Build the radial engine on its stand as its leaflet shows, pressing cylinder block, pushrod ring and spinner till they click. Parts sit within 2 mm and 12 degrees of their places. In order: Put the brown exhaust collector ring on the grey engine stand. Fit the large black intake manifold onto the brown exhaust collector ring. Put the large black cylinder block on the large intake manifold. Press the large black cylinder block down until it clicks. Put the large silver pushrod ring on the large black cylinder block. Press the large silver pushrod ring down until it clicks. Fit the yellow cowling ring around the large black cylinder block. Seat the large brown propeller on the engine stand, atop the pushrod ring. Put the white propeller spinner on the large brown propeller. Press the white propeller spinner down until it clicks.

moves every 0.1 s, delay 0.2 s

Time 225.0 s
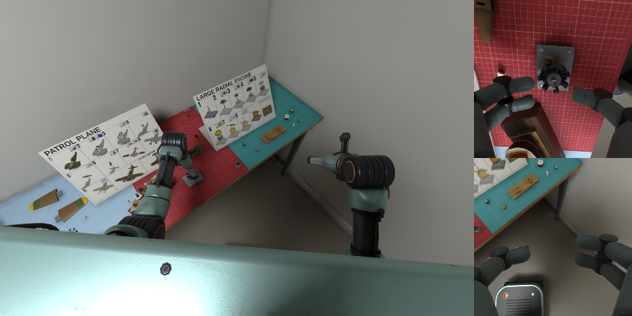C560 R575637330510580560600492495048t500466629i512532630m488531631e571629226 L446693347500600503563503423040t500530630i512472631m488472630e442626267

L480474508520480499500
L478476508522478497500
L475476506521476496500
L474476503519475494500
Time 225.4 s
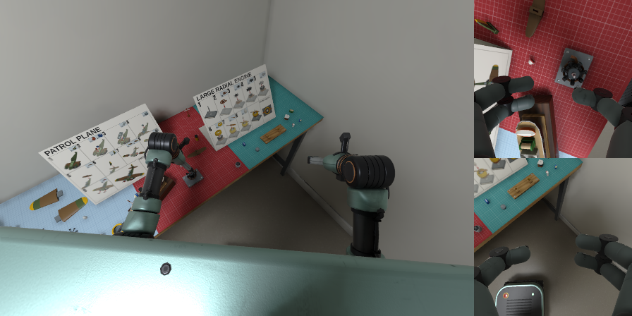C560 R575637330510580560600492495048t500466629i512532630m488531631e571629226 L438680351497595531583520448041t500530630i512472631m488472630e435629254

L471476497515474492500
L469477490510473491500
L468480483505471490500
L467484476502471489500
